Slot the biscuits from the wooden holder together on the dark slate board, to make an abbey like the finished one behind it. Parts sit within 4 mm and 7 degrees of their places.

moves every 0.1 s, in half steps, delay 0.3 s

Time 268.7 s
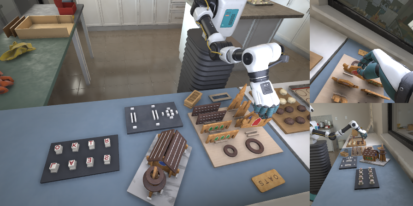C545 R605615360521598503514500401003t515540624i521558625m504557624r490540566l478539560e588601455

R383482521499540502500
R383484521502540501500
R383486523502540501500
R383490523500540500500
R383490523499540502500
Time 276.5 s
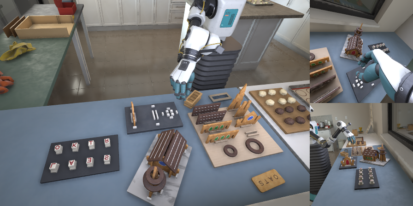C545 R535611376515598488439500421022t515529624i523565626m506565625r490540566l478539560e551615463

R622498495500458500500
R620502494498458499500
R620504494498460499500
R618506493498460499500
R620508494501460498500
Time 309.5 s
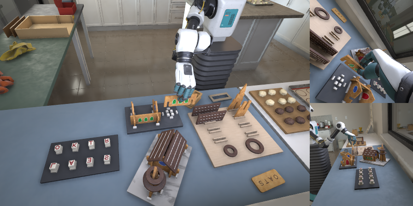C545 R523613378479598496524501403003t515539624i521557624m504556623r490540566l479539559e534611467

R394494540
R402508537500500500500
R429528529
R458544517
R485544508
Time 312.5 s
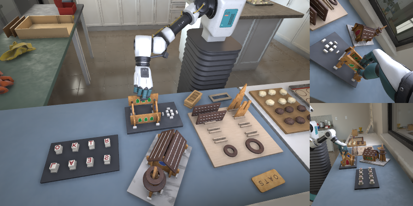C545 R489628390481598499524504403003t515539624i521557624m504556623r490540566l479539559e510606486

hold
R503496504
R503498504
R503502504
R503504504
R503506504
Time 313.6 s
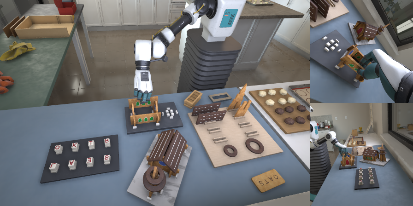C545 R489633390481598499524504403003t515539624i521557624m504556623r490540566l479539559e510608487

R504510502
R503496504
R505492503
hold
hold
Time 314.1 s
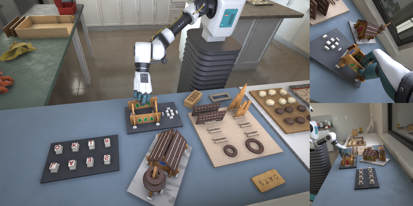C545 R489634390481598499524504403002t514539624i521557624m504556623r490540566l479539559e510609488

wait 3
R504496502
R504494502
hold
R504494502501500503500
R504494502500502504500
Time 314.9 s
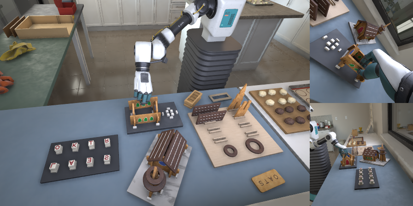C545 R489634390481598499524504403003t514539624i521557624m504556623r490540566l479539559e510608487

R505494503499502506500
R504498502499502506500
R503502504499500506500
R503506504
R503510504
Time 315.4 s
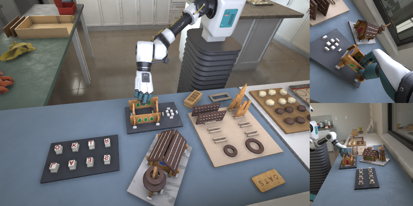C545 R490633390478598500523505403003t514539624i521557624m504556623r490540566l479539559e511609487

R501496503
R504494502
hold
hold
hold
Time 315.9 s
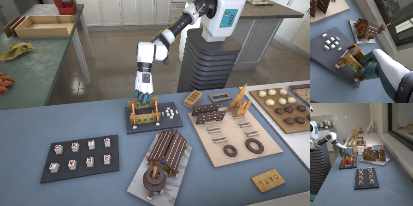C545 R489634390477597499523505403003t514539624i521557624m504556623r490540566l479539559e511610487

hold
R503492504
R503490504
R503488504
R501488503
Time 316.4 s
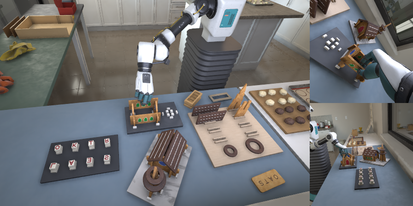C545 R490634390477597499523505403003t515539624i521557624m504556623r490540566l479539559e511610487

hold
hold
hold
hold
R502496501501500498500
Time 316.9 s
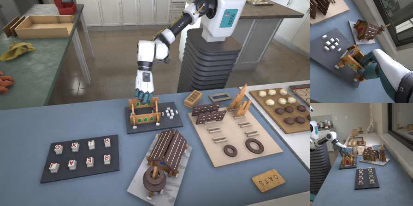C545 R490633390477597499523505403003t515539624i521557624m504556623r490540566l479539559e511609487

R500496500504500497500
R500500500
R502504501
R501506503
R501508503
R501508503
R503508504
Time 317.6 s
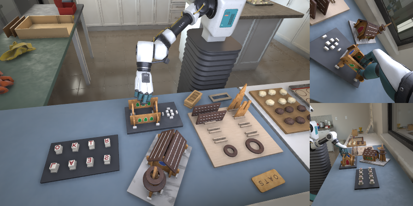C545 R489633390478598501523506403003t515539624i521557624m504556623r490540566l479539559e512609486

R503506504
R503508504
R501508503
R501508503
R501508503
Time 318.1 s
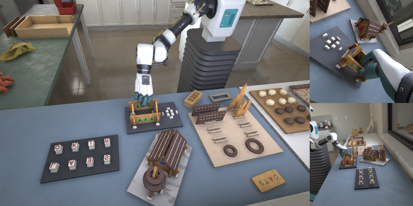C545 R489636390478597501523506403003t515539624i521557624m504556623r490540566l479539559e512610486

R503508504
R503506504
R502502501
R502500501
hold
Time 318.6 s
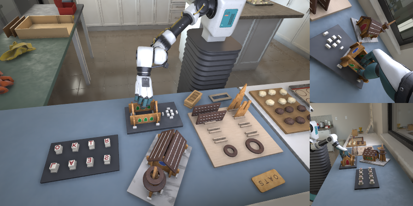C545 R489639390478597501523506403003t515539624i521557624m504556623r490540566l479539559e512611487

R503496504
hold
hold
Rt500506498i500497499m500498499
Rt499500500i500499500m500499500
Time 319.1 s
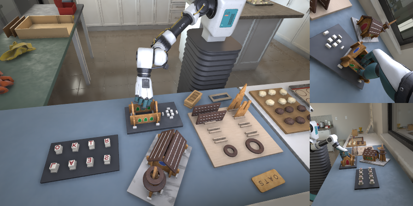C545 R489640390478597501523506403003t515539624i521557624m504556623r490540566l479539559e513612487

Rt500498500i500502500m500502500
Rt500496500i500504500m500504500
Rt500490500i500508501m500508501
Rt500491500i501508501m501508502
Ri502503501m502504502
Rt501498500
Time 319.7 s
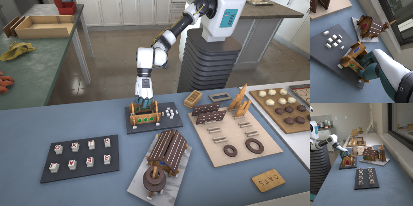C545 R489640390478597501523506403009t514536624i521560624m504559623r490540566l479539559e513612487

Ri502499500m501500501
Ri501500500
hold
Ri500501500
hold
R501494503
R501486503
R501476503
R503460504
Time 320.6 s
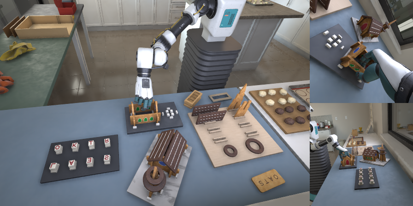C545 R489640390478597501523506403022t515528625i523565625m506565625r490540566l479539559e513612487

R504444502
R508418502501500498500
R519400498500500496500
R554408492500502491500
R589434485500502487500
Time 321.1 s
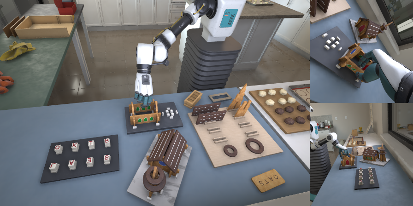C545 R489632390478597501523506403022t515528625i523565625m506565625r490540566l479539559e512608485

R613460482502500483500
R618474480503500481500
R621486479503500481500
R623492480501500480500
R621498479501502480500
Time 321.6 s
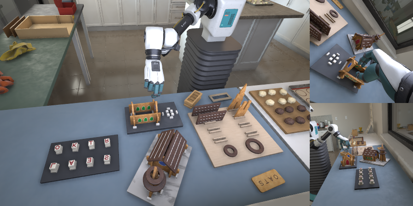C545 R504617387486599501523505403022t515528625i523565625m506565625r490540566l479539559e518607477

R621502479501502480500
R621510479501500480500
R620514481501500480500
R618522480500500482500
R613528482502502483500
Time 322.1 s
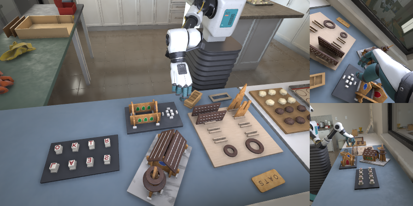C545 R533616382502600503522503403022t515528625i523565625m506565625r490540566l479539559e535612468

R596536484501502485500
R576542487502500487500
R548540493499500493500
R526532498500500496500
R510522503
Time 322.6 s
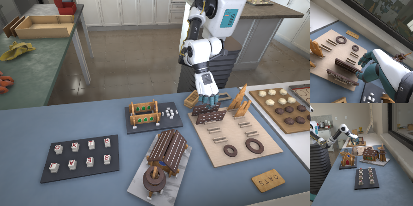C545 R561622377517598505522501402022t515528625i523565625m506565625r490540566l479539559e552618465

R504512502
hold
R502498501
R501496503
hold
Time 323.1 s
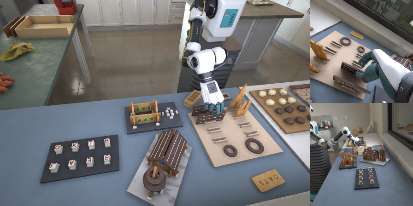C545 R568630376521598505522501402022t515528625i523565625m506565625r490540566l479539559e556621466

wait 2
R501502503497500501500t500501500i500499500
R502508501t500506499i500498500m500497499
R504520502t500503500i500497500m500497500
R504526502t500504499i500498500m500498499
R503526504t500499500i501500500m500501500
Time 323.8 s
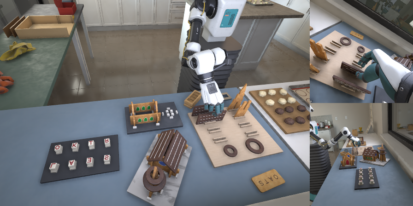C545 R568632376520598504522500402020t515529624i523565625m506565625r490540566l479539559e556622467

R501516503i500499500m501500500
R501506503t500499500
Ri500499500m500499500
R501498503
hold
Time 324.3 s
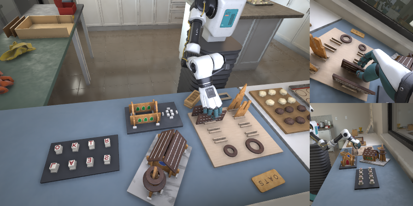C545 R568637375520598504522499402017t515531624i524563625m506563625r490540566l479539559e556624469

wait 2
Rt500503501i498498500m499497500
Rt500504500i498496499m499495498
Rt500505500m499495498
Rt501507499i499495499m499495498
Rt501507499i499496499m499496499
Rt501507499i499496499m499496499
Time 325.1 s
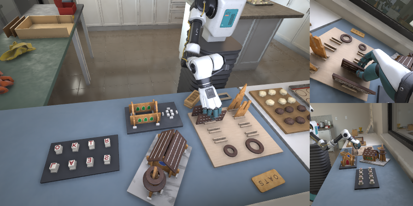C545 R568637376520598504522499402012t515533625i522560625m505560625r490540566l479539559e556624469

Rt500508498i499495498m500495498
Rt500510497
Rt500511497i500495498
Ri500495498m500495497
Rt500512496
